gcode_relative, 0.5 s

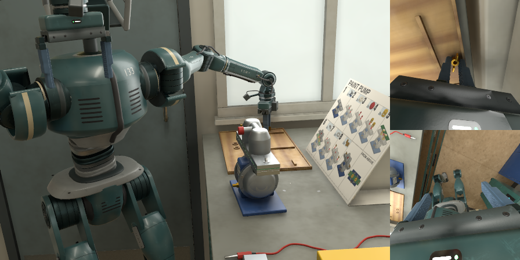R 320 -148 425, 0 0 -100, 0 -100 0, 110. L -30 754 26, 0 0 -100, -47 88 0, 17. Base. Camera 1087 -430 558, -77 56 -31, 60 80 -6

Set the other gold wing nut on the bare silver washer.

T2 G91 G1 X6.6 Y-7.6 Z21.9 A-0.1 B0.0 C-2.5 S8.7
